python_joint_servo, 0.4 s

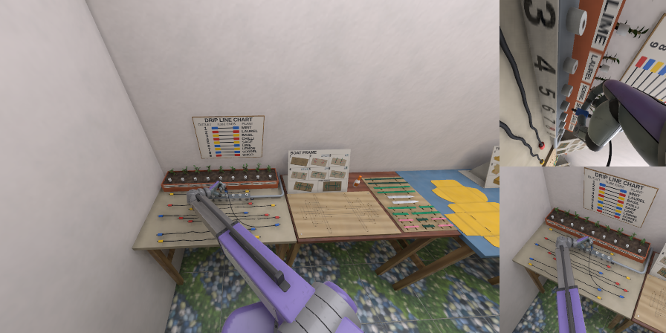R joints -27 72 271 -72 -82 32, 767 129 75, -17 -90 -41, 98 -18 0, 0, tips 17 36 105, 20 57 103, 7 32 69, -8 28 63, -17 31 56. Torso joints 704. Base. Camera 39 153 893, 74 -17 -64, -23 -97 0
arm.servo_j([-0.466, 1.258, 0.271, -1.265, -1.432, 0.551])
arm.gripper.move(0.000)
arm.move_thumb(0.017, 0.036, 0.105)
arm.move_index(0.020, 0.057, 0.103)
arm.move_middle(0.007, 0.032, 0.069)
arm.move_ring(-0.008, 0.028, 0.063)
arm.move_little(-0.017, 0.031, 0.056)
torso.move(0.704)
base.move(0.000, 0.000, 0.000)

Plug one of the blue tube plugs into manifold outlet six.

arm.servo_j([-0.468, 1.239, 0.272, -1.281, -1.421, 0.602])
arm.move_thumb(0.019, 0.048, 0.097)
arm.move_index(0.021, 0.047, 0.097)
arm.move_middle(0.007, 0.033, 0.069)
arm.move_ring(-0.008, 0.029, 0.062)
arm.move_little(-0.016, 0.031, 0.056)
